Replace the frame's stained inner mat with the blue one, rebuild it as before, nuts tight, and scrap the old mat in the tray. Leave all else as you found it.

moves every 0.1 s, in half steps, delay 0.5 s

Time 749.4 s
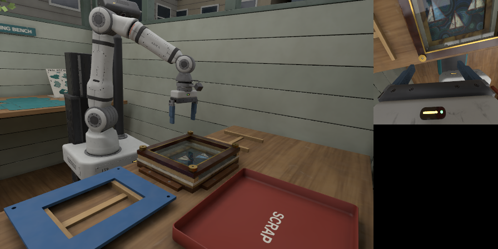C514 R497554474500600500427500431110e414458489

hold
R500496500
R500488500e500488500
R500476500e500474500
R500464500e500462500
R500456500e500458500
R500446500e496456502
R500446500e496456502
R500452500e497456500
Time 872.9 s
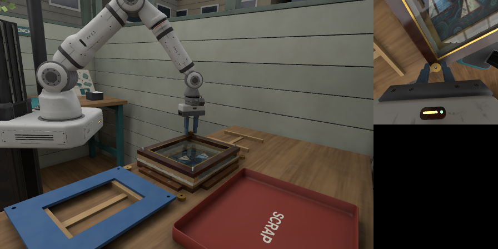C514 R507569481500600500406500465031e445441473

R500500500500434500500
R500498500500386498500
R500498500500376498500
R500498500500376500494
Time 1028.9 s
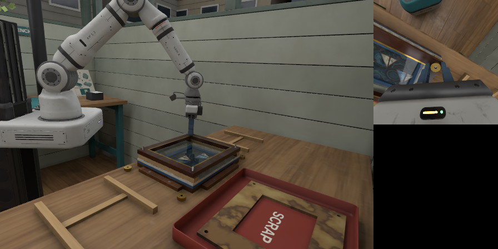C514 R507569481500600501509499600024e446441473

R500500500500588500500
R500500500500610500500
R500500500500616500500
R500500500500616500500
R500500500500616500500
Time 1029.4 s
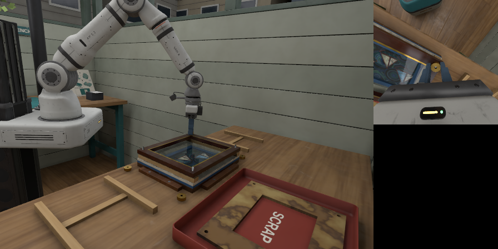C514 R507569481500600501515499599023e445441473

R500500500500616500500
R500500500502616500500
R500500500502616500500
R500500500500616500500
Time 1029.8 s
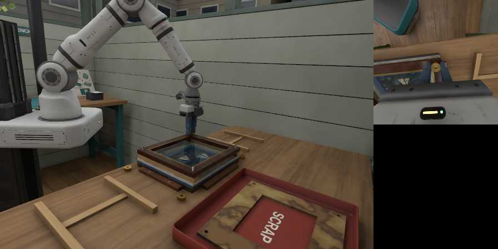C514 R507569481500600500574500568023e445441473

R500500500500614500500
R500500500500614500500
R500500500500616500500
R500500500500616500500
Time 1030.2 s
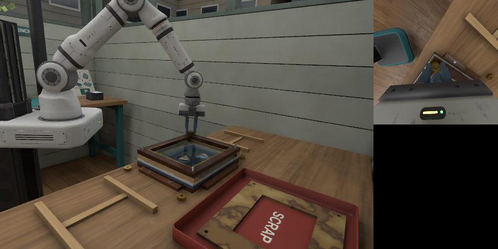C514 R507569481500600500600500490023e445441473

R500500500500616500500
R500500500500616500500
R500500500500616500500
R500500500500612500500
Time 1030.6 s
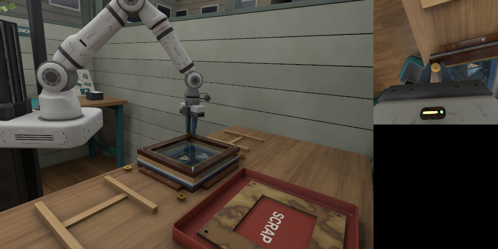C514 R507569481500600499551499414023e445441473

R500500500500592500500
R500500500500570500500
R500500500500560500500
R500500500500558500500
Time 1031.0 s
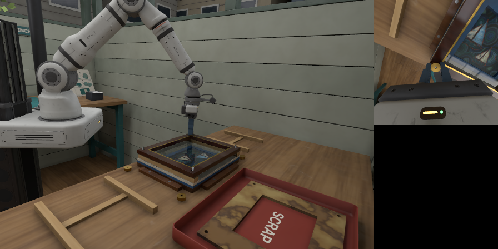C514 R507569481499600499480499402023e446441473

R500500500500558500500
R500500500500558498500
R500500500500558500500
R500500500500558500500
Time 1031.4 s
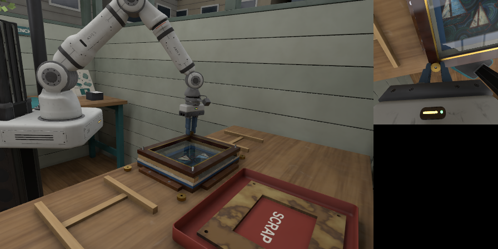C514 R507569481499600499423499436023e446441473

R500500500500558500500
R500500500500556500500
R500500500500542500500
R500500500500528500500
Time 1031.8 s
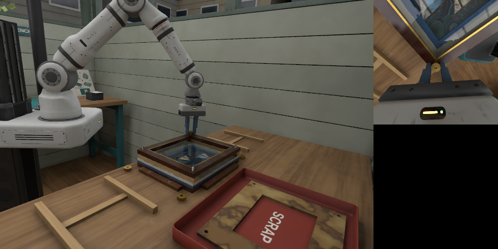C514 R507569481499600500404499473023e446441473

R500500500500522500500
R500500500500494500500
hold
hold
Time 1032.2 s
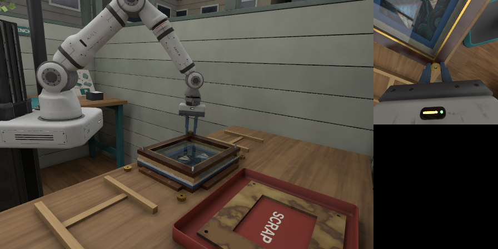C514 R507569481499600500402499517023e446441473

hold
hold
R500500500500498500513
hold
